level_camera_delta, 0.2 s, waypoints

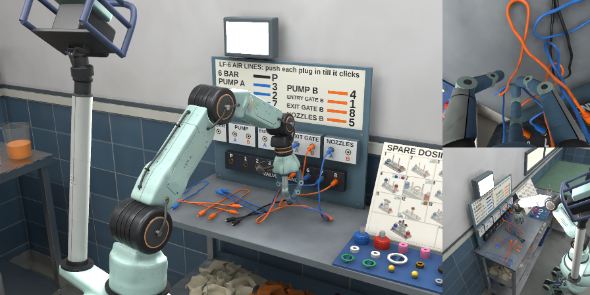R 207 733 1629, 13 99 -5, 30 1 95, 16, tips 0 -32 146, 6 4 146, -8 4 147. Base. Camera 1677, -1 32 95, 100 3 0

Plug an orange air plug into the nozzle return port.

R504518504500500500499t500500500i499500499m501500500 B500500500
